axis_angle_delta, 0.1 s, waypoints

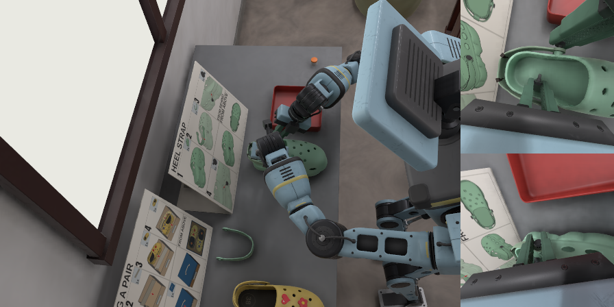R 503 -248 67, 51 4 -86, -86 10 -51, 15. L 538 -163 60, 8 -36 -93, -98 12 -13, 15. Base. Camera 475 583 1341, 13 -51 -85, -99 -3 -13

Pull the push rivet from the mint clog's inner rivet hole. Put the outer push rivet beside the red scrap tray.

right position: -0.2 -1.5 -0.1; rotation: -0.23 0.00 -0.97 0.5; gripper: 0.0
left position: 0.1 0.3 0.0; rotation: 0.29 -0.94 0.16 0.9; gripper: 0.0
base: 0.0 0.0 0.0
